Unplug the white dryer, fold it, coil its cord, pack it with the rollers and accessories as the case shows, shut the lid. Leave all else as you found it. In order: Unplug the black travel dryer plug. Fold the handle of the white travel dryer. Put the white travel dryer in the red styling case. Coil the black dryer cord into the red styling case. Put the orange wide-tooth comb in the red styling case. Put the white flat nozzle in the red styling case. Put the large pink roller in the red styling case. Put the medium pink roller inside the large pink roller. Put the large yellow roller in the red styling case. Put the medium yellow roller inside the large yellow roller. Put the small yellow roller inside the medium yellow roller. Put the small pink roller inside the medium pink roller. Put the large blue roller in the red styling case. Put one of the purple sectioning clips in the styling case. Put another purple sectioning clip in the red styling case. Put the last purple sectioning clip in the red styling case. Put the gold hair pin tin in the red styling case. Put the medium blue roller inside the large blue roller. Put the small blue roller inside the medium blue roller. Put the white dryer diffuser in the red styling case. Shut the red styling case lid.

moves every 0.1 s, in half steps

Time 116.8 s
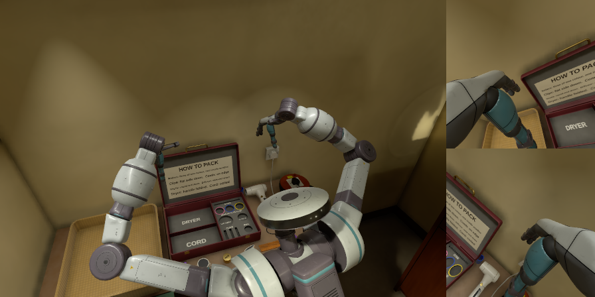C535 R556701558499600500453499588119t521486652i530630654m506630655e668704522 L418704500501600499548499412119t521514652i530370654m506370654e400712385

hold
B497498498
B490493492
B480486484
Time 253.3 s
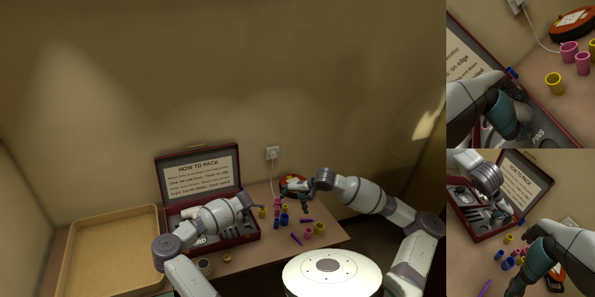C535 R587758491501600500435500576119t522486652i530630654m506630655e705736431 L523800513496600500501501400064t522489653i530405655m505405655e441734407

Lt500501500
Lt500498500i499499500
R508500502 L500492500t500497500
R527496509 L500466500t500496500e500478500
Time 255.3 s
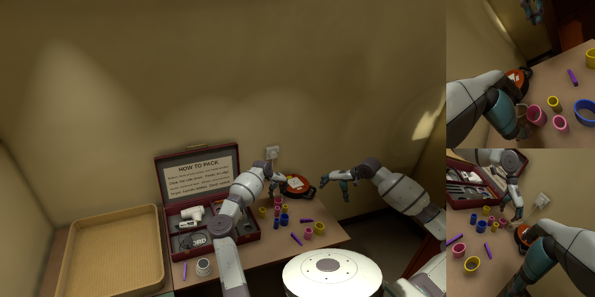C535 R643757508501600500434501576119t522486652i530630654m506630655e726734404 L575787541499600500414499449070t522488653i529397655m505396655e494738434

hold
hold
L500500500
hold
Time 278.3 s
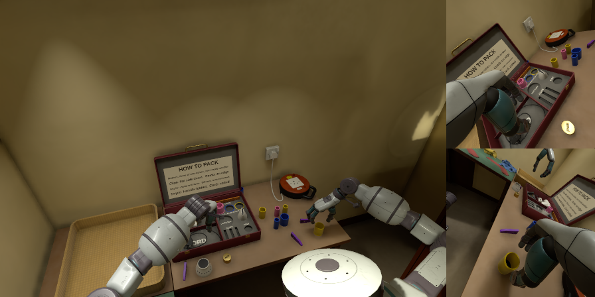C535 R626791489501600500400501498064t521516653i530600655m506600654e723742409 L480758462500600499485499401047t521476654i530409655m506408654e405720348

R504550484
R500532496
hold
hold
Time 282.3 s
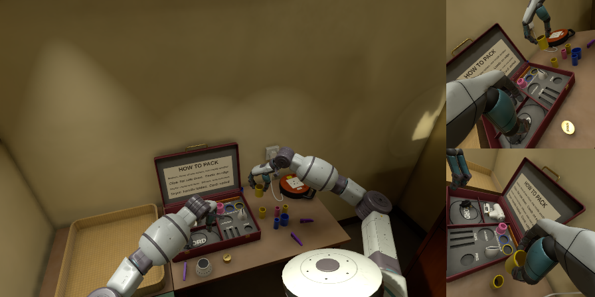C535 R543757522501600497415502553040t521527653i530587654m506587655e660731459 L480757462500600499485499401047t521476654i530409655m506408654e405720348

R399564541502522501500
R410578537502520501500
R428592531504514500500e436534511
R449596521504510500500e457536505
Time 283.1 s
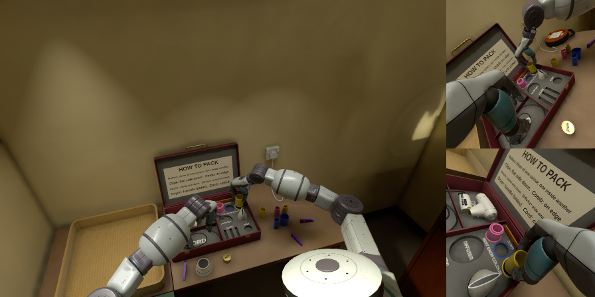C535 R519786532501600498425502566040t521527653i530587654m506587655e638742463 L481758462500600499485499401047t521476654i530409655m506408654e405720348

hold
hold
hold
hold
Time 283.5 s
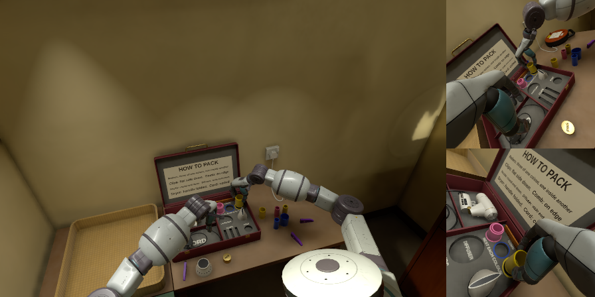C535 R519786532501600498425501566040t521527653i530587654m506587655e639742463 L480757462500600499485499401047t521476654i530409655m506408654e405720348

Rt502511498
R502502501
hold
hold
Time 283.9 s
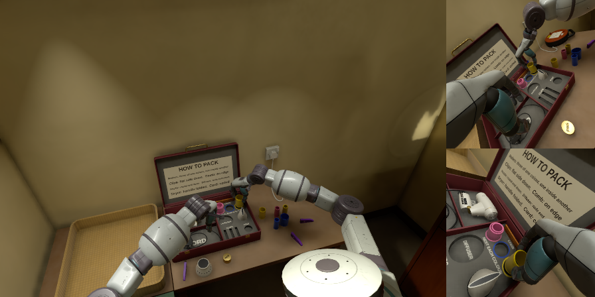C535 R519787532501600498425501566040t523526653i530587654m506587655e639742463 L481757462500600499485499401047t521476654i530409655m506408654e405720348

hold
R500502500
R500506500503500499500
R499510502
R499512502503500499500
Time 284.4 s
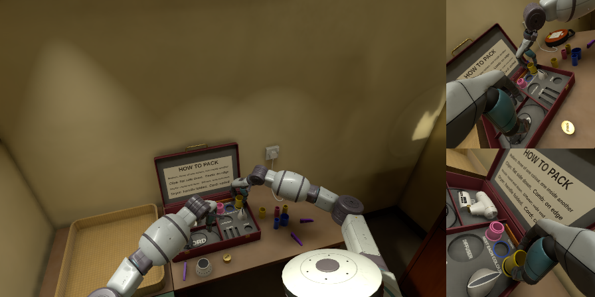C535 R519788533501600500425501566040t523526653i530587654m506587654e639743463 L481757462500600499485499401047t521476654i530409655m506408654e405720348

R499512502
R500512500t499511498
R500512500
R500512500
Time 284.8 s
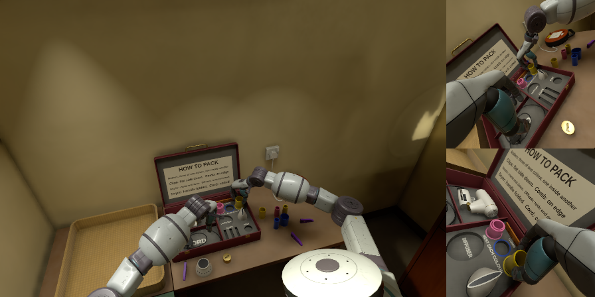C535 R519790533501600500425501566040t522526653i530587654m506587655e639744463 L480758462500600499485499401047t521476654i530409655m506408654e405720348

R500510500
R500510500
R500512500
R500512500
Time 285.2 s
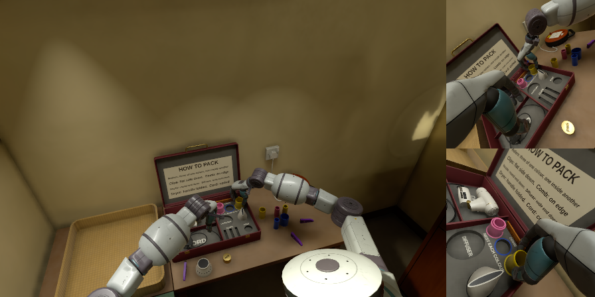C535 R519793533501600500425501566040t522526653i530587654m506587655e639746463 L480757462500600499485499401047t521476654i530409655m506408654e405720348

R500510500
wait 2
Rt500508499i499496499m500497499
Rt500502500i500499500m500499500
Rt500499500i500501500m500501500
hold
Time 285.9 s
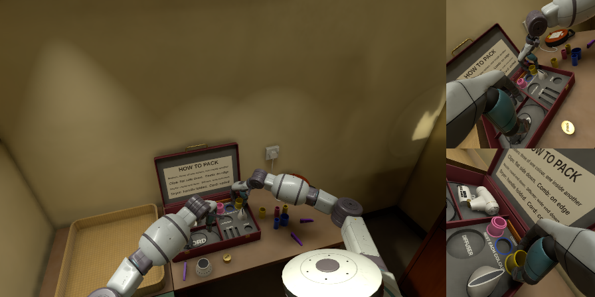C535 R519794533501600500425501566043t522525653i530588654m506588655e639746463 L481757462500600499485499401047t521476654i530409655m506408654e405720348

Rt500499500i500501500m500501500
Ri500501500m500501500
Rt500497500i500504500m500504500
Rt500493500i500507500m500508500
Rt500494500i500507500
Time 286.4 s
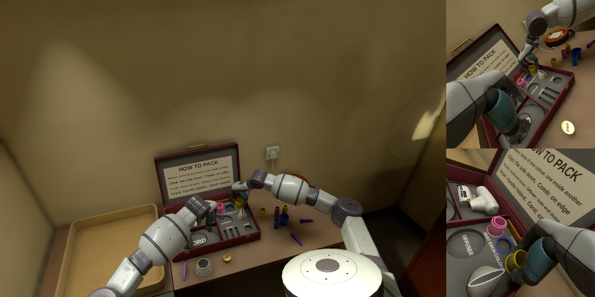C535 R519794533501600500425501566053t521520653i530593654m506594655e639746463 L481758462500600499485499401047t521476654i530409655m506408654e405720348

Rt500497500
hold
hold
R500494500
R500474500
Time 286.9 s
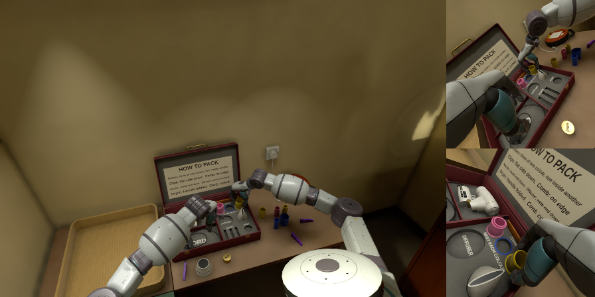C535 R519793533501600500425501566057t521519653i530596654m506597655e639746463 L481758462500600499485499401047t521476654i530409655m506408654e405720348

R508454497
R537446489500502500500e535470497
R568452480e567472491
R596466474500504500500e594484482
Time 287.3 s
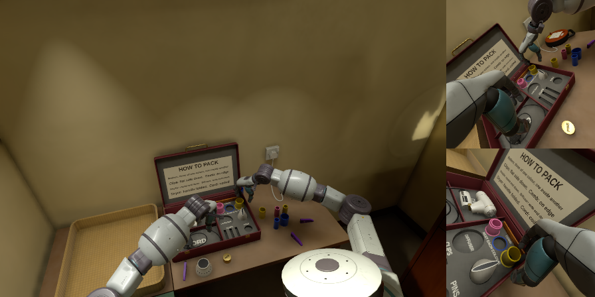C535 R529783530501600501426500567057t521519653i530596654m506597655e646741462 L480757462500600499485499401047t521476654i530409655m506408654e405720348

R611488471497504501500e604498476
R609500470e605504470
R597508472497502501500e592506468
R573518479
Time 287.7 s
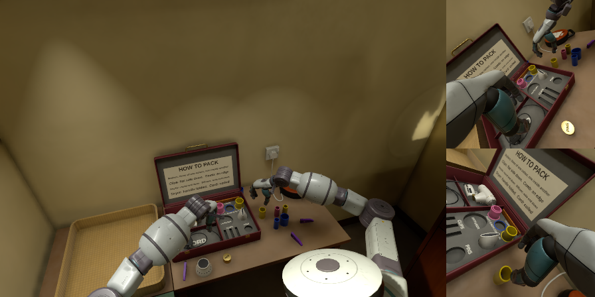C535 R550783523500600501428500569057t521519653i530596654m506597655e668741455 L481757462500600499485499401047t521476654i530409655m506408654e405720348

R549524487498502499500
R523518494
hold
R500502500498500499500
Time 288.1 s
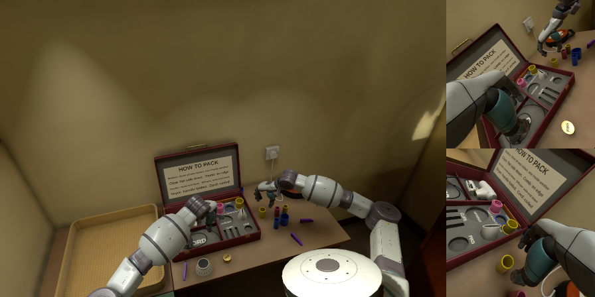C535 R555785522501600500428500569057t521519653i530596654m506597655e674743452 L480758462500600499485499401047t521476654i530409655m506408654e405720348

hold
R500506496t500502500m500499500
R489526481i500499500
R483546471498500499500
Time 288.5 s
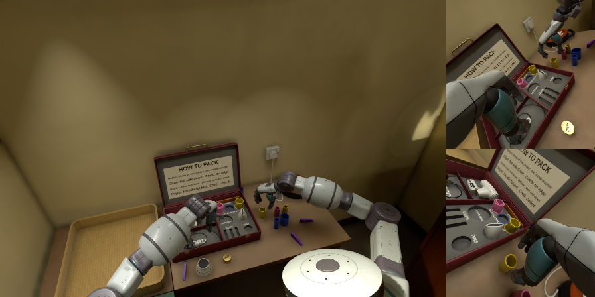C535 R553789519501600499428501570055t521520653i530596654m506596655e674744452 L481757462500600499485499401047t521476654i530409655m506408654e405720348

R485552477m500499500
R492544489
R497526496e501506498
hold
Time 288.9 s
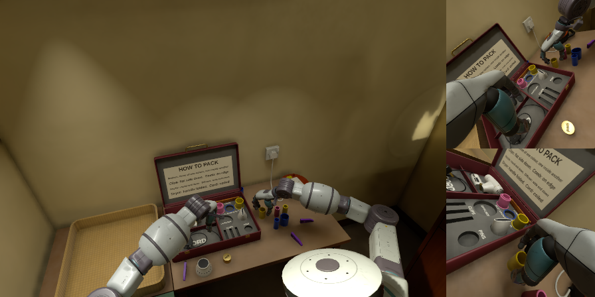C535 R552797517501600499428502570054t522521653i530595654m506595655e674748452 L481757462500600499485499401047t521476654i530409655m506408654e405720348

R500498500
hold
hold
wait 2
R500498500
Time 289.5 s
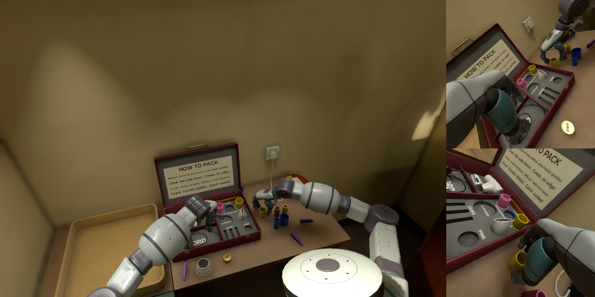C535 R552797517501600499428502570054t522521653i530595654m506595655e674747452 L481758462500600499485499401047t521476654i530409655m506408654e405720348

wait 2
Rm500499500
Rt500504500i500496500m500496500
Rt500505500i500495500m500495500
Rt500505500m500495500
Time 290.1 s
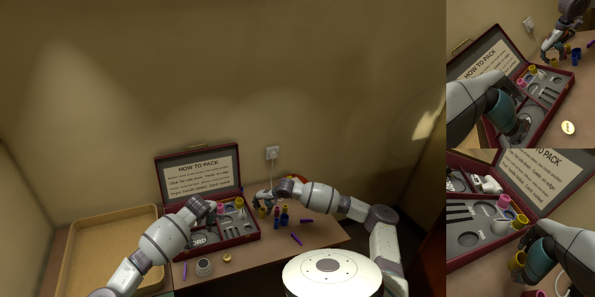C535 R552796517501600499428502570048t522523653i530592654m506592655e674747452 L481757462500600499485499401047t521476654i530409655m506408654e405720348

Rt500505500i500495500m500495500
Rt500504500i500496500m500495500
Rt500504500i500496500m500495500
Rt500505500i500496500m500495500
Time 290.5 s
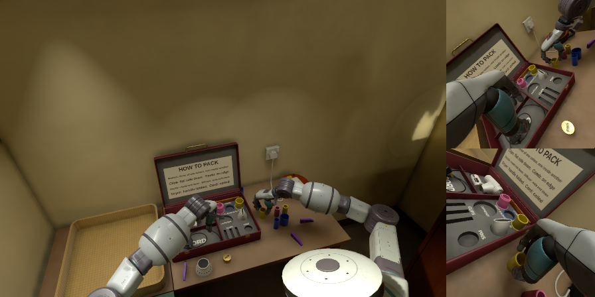C535 R552796517501600499428502570038t522528654i530587654m506586655e674747452 L481758462500600499485499401047t521476654i530409655m506408654e405720348

Rt500505500i500496500m500495500
Rt500505500i500496500m500494500
Rt499500499i500496500m500500499
Ri500495500m500500499
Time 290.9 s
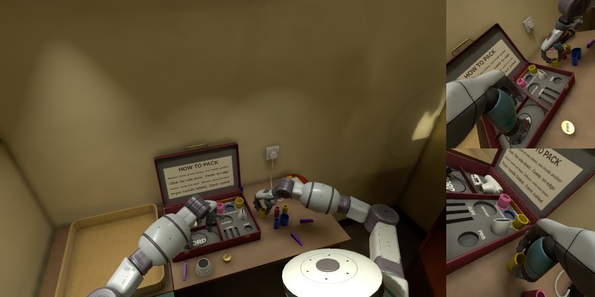C535 R552796517501600499428502570032t522530654i530583655m506583655e674747452 L481757462500600499485499401047t521476654i530409655m506408654e405720348

Ri500495500
Rt500506500i500500499m500497500
Rt501510499i500499499m500496499
hold
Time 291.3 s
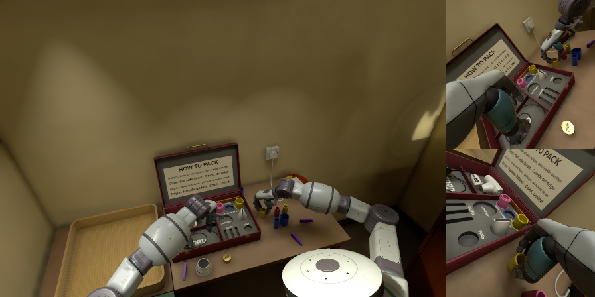C535 R552796517501600499428502570031t521531654i530582654m506583655e674747452 L481757462500600499485499401047t521476654i530409655m506408654e405720348

Rt501507499m500497499
R500484500i500497499m500496499
R497456501t501508498i500496499
R481428506t500508498
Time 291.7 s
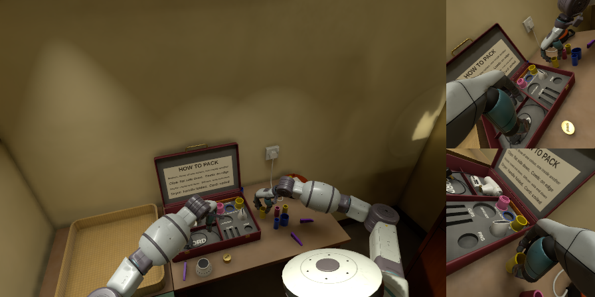C535 R552792517501600499428502570030t522532653i530582654m505583655e674746452 L481758462500600499485499401047t521476654i530409655m506408654e405720348

R461410516e454458524
R435410528501498498500t500508498i499496499e431452530
R411418538501496498500m501495498e407456534
R396440542t500509498i499495499e389468534
